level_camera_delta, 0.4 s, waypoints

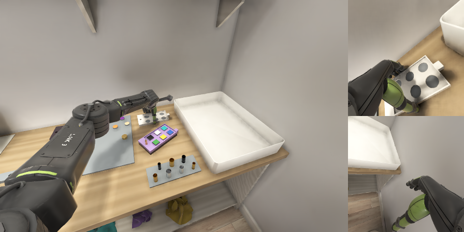R 418 304 125, 0 100 0, 39 0 92, 96, tips 15 -12 123, 21 106 124, 4 106 125, -13 107 122, -28 104 102. L -131 533 684, -1 100 1, 30 1 -95, 92, tips 15 8 124, 21 -98 126, 4 -100 125, -13 -98 122, -28 -96 107. Base. Camera 546, 0 61 79, 100 0 0

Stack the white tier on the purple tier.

R500500501 L500466500499497500484t501461503i499527499m500515500r500507501l501506502 B500500500
